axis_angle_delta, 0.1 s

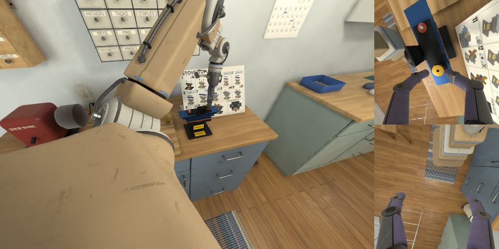R 295 -181 255, 0 0 -100, 0 100 0, 126, tips 0 -74 146, 0 74 147. L 378 516 182, -13 -10 -99, 48 86 -16, 31, tips 0 25 146, 0 -23 146. Base. Head 65 42. Camera 54 77 520, 31 67 -67, 91 -42 0

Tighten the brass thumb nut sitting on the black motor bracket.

right position: 0.0 0.0 0.0; index: 0.0 0.0 0.0
left position: 0.0 0.0 0.0; rotation: 0.13 0.10 0.99 27.4; thumb: 0.0 0.0 -0.1; index: 0.0 0.0 0.0
base: 0.0 0.0 0.0
